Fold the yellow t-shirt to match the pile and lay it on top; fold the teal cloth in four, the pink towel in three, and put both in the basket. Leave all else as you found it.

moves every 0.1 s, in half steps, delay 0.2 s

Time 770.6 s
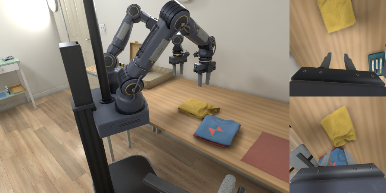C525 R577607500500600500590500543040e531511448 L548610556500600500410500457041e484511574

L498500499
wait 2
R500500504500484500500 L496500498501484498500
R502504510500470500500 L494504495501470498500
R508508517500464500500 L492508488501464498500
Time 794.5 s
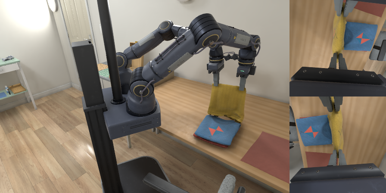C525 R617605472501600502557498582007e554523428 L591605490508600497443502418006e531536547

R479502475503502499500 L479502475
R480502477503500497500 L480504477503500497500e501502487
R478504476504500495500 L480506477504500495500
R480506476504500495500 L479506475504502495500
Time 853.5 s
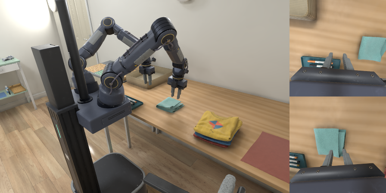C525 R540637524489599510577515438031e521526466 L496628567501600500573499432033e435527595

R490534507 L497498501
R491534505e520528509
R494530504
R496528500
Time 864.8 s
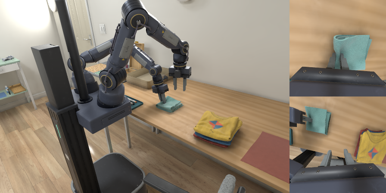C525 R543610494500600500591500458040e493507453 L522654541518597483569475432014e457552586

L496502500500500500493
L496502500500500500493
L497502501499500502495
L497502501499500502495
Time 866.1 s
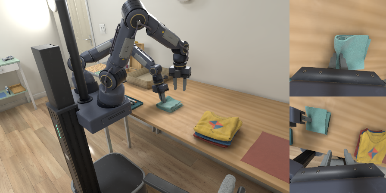C525 R543610494500600500591500458040e493507453 L522653541518597483569476432009e457552585

L505452494
L505452494498500499500
L506454492
L503464493
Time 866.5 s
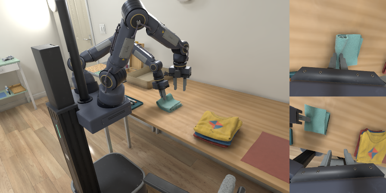C525 R543610494500600500591500458040e493507453 L523646540517597484569476432009e456548584

L502472496
L499482497
hold
L498498499
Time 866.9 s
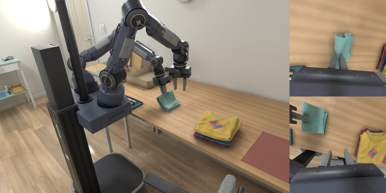C525 R543610494500600500591500458040e493507453 L524637539518597483569476432009e454544584

hold
hold
L498486499
L501468498
L503448497e490484502
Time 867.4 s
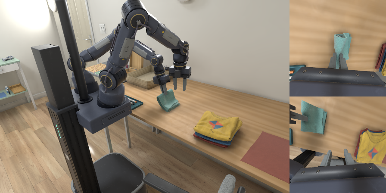C525 R543610494500600500591500458040e493507453 L524637539517597483569476432009e454543584

L503432497e488478501
L503422497e486472498
L506418496e487472494
L505428498
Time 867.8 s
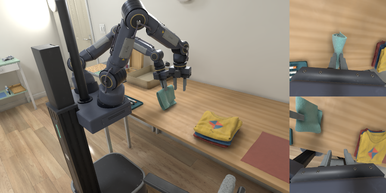C525 R543610494500600500591500458040e493506453 L525625538518597483569475432009e451538584

L504442502500498500500
L500454509500490500500
L496462518500480500500
L488470532501476498500
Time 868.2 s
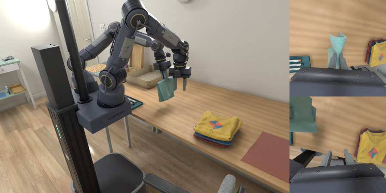C525 R543610494500600500591500458040e493506453 L527612538518597483569476432009e449534583

L482472543499476497500
L478472556498476499500
L475474568500476500500
L471474577500476500500e456478533
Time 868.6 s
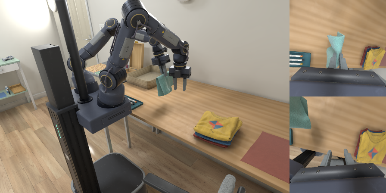C525 R543610494500600500591500458040e493506453 L525605546521597486580475446009e442527586

L467476582500476500500e453480535
L466478588500474500500e451480535
L464480591501474498500e448480531
L463482595501476498500e449482529
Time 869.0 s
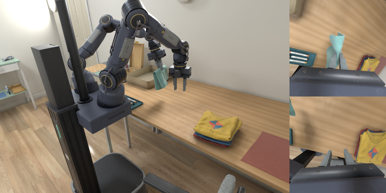C525 R543610494500600500591500458040e493507453 L519599562523597490589475461009e432522593

L462484597500476500500e451486526
L464486596500474500500e456490524
L466490592500476500500
L468492589500476500500
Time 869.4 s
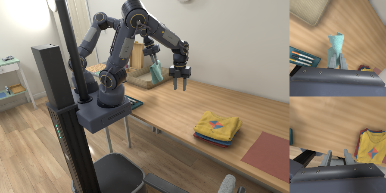C525 R543610494500600500591500458040e493507453 L511596583525597495594474478009e420518599

L468494589501474498500
L471496586501474498500
L474498589501472498500
L476500595501472498500
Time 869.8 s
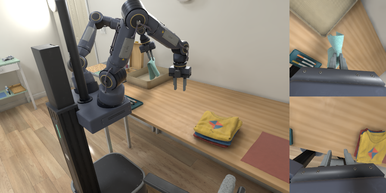C525 R543610494500600500591500458040e493507453 L506595600526596499596474494009e415517602

L473502602501472498500e483512523
L470502607501472498500e484516526
L472504608501472498500e489518524
L474504607501472498500
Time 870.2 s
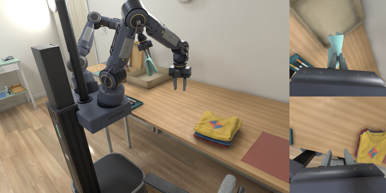C525 R543610494500600500591500458040e493507453 L501595621527596505595473513009e410518605

L474504607501472498500
L476506604502472496500
L477508602502470496500
L479508594501470498500
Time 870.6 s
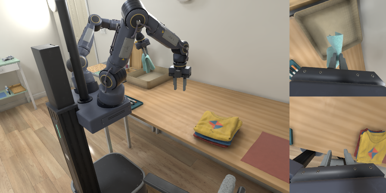C525 R543610494500600500591500458040e493507453 L495596644526596510590472532009e409523610

L481508584501472498500
L485508570501472498500
L486508558501472498500
L491510544502472496500
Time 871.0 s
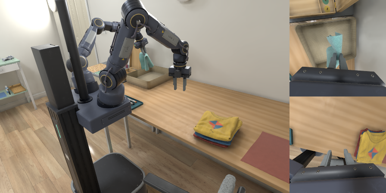C525 R543610494500600500591500458040e493507453 L491598665525596516581471551009e411529614

L493512530502474496500
L498520514501484498500
L499532506e506520511
L500546504
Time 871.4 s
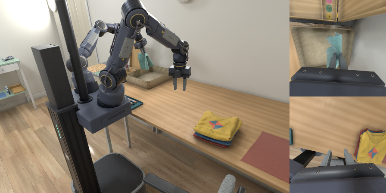C525 R543610494500600500591500458040e493506453 L489601676522595521567469567009e415534616

L498556504
L500560500
L500556500
L497542501
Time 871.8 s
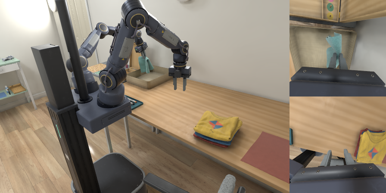C525 R543610494500600500591500458040e493506453 L490612677522595522567469568009e416538619

L497528501
L498514499
hold
hold
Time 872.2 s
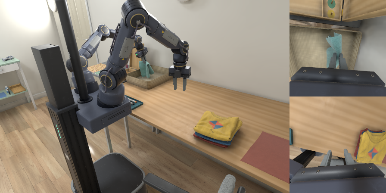C525 R543610494500600500591500458040e493506453 L490621677522595521567469568009e417541620

hold
hold
hold
hold
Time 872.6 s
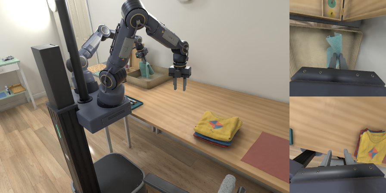C525 R543610494500600500591500458040e493506453 L490621677522595522567469568009e417541620

hold
hold
hold
hold
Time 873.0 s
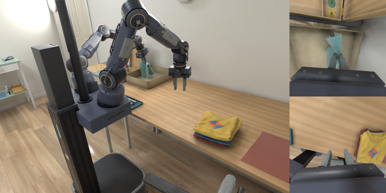C525 R543610494500600500591500458040e493506453 L490621677522595522567469568009e417541620

hold
hold
hold
L506498507504500495500
L513496515509500491500
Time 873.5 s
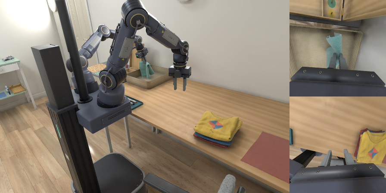C525 R543610494500600500591500458040e493506453 L490621677522595522567469568009e417541620

L522498524511498490500
L530498530511498490500
L536498532509500491500
L535498534511500490500
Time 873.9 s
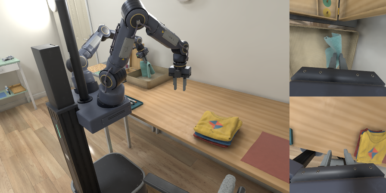C525 R543610494500600500591500458040e493506453 L494621681527592527565461566009e419544620

L528498526512500488500
L518500517510500489500
L507510510505500494500
L501524503
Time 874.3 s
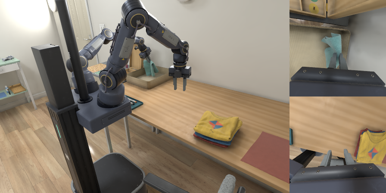C525 R543610494500600500591500458040e493506453 L501621687534588534562452563009e422548621

R498498499 L498530499
L495530497
L490520493
L484512486499500502500e489496504
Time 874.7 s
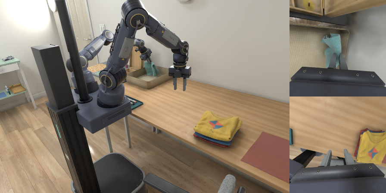C525 R543610494500600500591500458040e493506453 L502626688535587535561450562009e422551621

L477504478497500503500e483486503
L471504471497500503500e482476501
L470502470497500503500e485474500
L470504470496500505500e484476497
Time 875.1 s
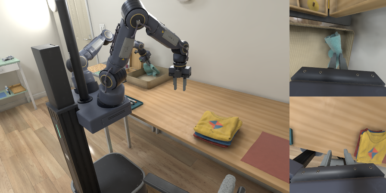C525 R543610494500600500591500458040e493507453 L499629685534588534561452562009e420549622

L473504472
L475506473497500503500
L474506475497500503500
L474508475496500505500
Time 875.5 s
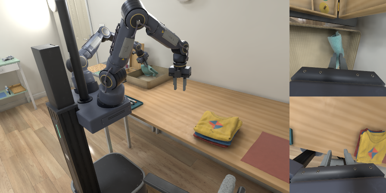C525 R543610494500600500591500458040e493507453 L493631679532589532563455564009e415542621

L476508476496500505500
L478510476496500505500
L477512478497500503500
L477514478497500503500
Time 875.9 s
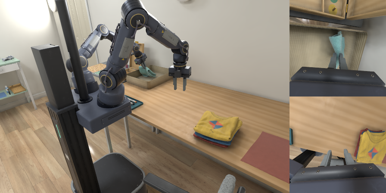C525 R543610494500600500591500458040e493507453 L488632674530591530564458565009e414539620

L477518478
L479520479497500501500
L479520479497500503500
L478522481
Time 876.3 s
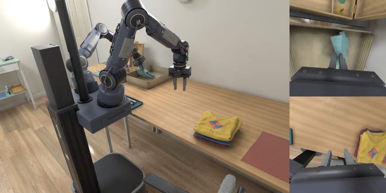C525 R543610494500600500591500458040e493507453 L483636669528592528565461565009e412537619

L481522480
L482522481
L482522483
L482524481e499504502
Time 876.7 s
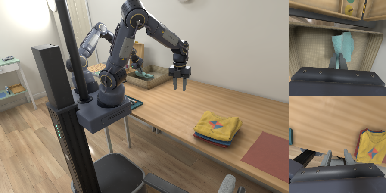C525 R543610494500600500591500458040e493507453 L479641665527593527565462566009e412536619

L483522483
L484520486
L488518488
L490516489
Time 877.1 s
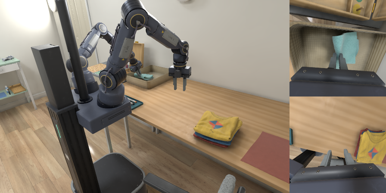C525 R543610494500600500591500458040e493507453 L476646662527593527565462566009e412536619

L491514491
L494510495
hold
L496500498
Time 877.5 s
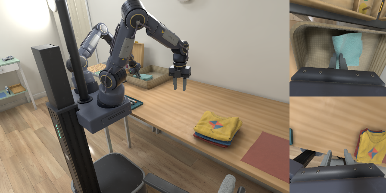C525 R543610494500600500591500458040e492507453 L474650660527593526565462566009e414536618

hold
hold
L498498499500500500510
hold
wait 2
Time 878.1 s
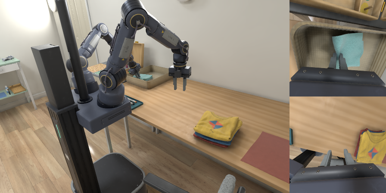C525 R543610494500600500591500458040e493507453 L474650660527593527565462566009e414536618

L496498498500500500509
hold
L497496497
L495490496499500502500
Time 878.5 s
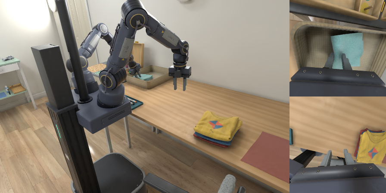C525 R543610494500600500591500458040e493507453 L474650660527593526565462566028e414536618

L494480495
L491466491497500501500
L492456490497500501503
L491448491497500503500
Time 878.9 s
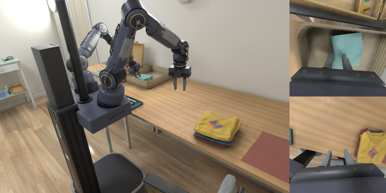C525 R543610494500600500591500458040e493507453 L473648659526593526566463566028e412533617

L493446492497502503504
L494438495497506507500
L498430495495512511505e470482497
L502418492492516512500
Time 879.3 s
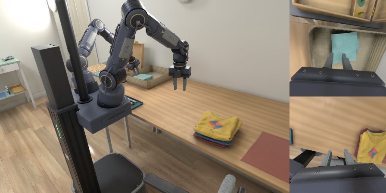C525 R543610494500600500591500458040e493507453 L471636657524594524567466566031e406527615

L500416491492518512500
L503414488492518512500
L503422488493516515503
L502438490493516515500
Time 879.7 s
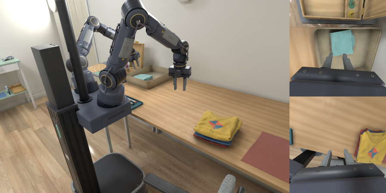C525 R543610494500600500591500458040e493507453 L471621656519597517576474560033e401524614

L499460493492516512500
L497480497495510506500
hold
hold
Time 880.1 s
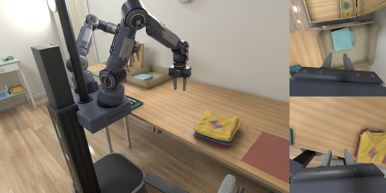C525 R543610494500600500591500458040e493507453 L472608654511599510585485551036e402522612

hold
hold
L502510510499494502500
L505522522497490501496
L508538539497486503500
